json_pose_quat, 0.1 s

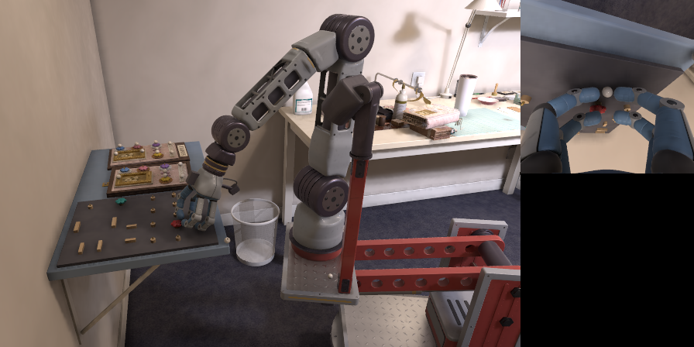R 652 229 839, 41 29 -87, -57 82 1, 17, tips 19 -17 131, 18 17 131, -18 16 131, -18 -16 130. Base. Camera 387 1019 1382, 9 -89 -44, -99 -11 0
{"arm": {"position": [0.652, 0.229, 0.839], "rotation": [0.246, -0.286, 0.923, 0.083], "gripper": 0.017, "thumb": [0.019, -0.017, 0.131], "index": [0.018, 0.017, 0.131], "middle": [-0.018, 0.016, 0.131], "ring": [-0.018, -0.016, 0.130]}, "base": [0.000, 0.000, 0.000]}

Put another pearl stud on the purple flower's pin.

{"arm": {"position": [0.651, 0.229, 0.838], "gripper": 0.013, "thumb": [0.019, -0.013, 0.131], "index": [0.018, 0.014, 0.131], "middle": [-0.018, 0.013, 0.131], "ring": [-0.018, -0.013, 0.130]}}
